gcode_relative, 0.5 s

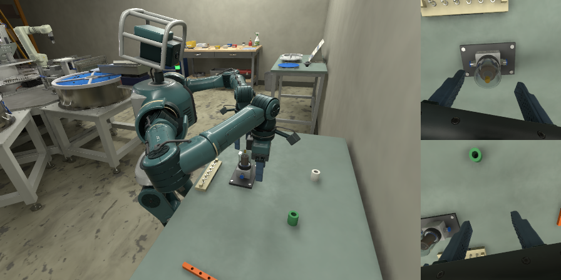R 361 -380 218, 0 0 -100, -37 -93 0, 62. L 355 -121 173, 0 0 -100, 66 75 1, 80. Base. Camera 194 -926 645, 3 87 -49, 100 -6 -5

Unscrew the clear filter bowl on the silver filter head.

T2 G91 G1 X2.9 Y-5.1 Z-12.4 A0.0 B0.0 C0.0 S76.6
